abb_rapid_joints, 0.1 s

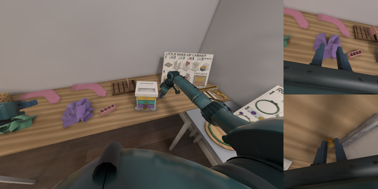R joints 45 31 -33 62 51 -82 -30, 588 -315 53, 18 15 -97, -63 77 0, 19. L joints 79 95 -83 132 49 -43 -129, 465 355 298, 82 -8 -56, -10 -100 1, 30. Torso joints 455. Base. Head -15 44. Camera 109 -21 587, 69 -19 -69, -26 -97 0
T_ROB_R: MoveAbsJ [44.9,31.4,-32.7,62.2,50.5,-82.4,-30.1], vmax, fine, tool0;
T_ROB_R: g_MoveTo 19.4;
T_ROB_L: MoveAbsJ [79.4,94.9,-83.0,132.3,48.6,-42.7,-129.1], vmax, fine, tool0;
T_ROB_L: g_MoveTo 29.7;
Set_torso [454.8];
Set_base [0.0,0.0,0.0];
Set_head [-14.9,44.0];

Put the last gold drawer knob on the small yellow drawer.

T_ROB_R: MoveAbsJ [46.8,32.8,-31.9,66.2,51.5,-87.4,-28.1], vmax, fine, tool0;
T_ROB_R: g_MoveTo 0.1;
Set_base [0.0,0.1,0.0];
Set_head [-14.8,44.0];
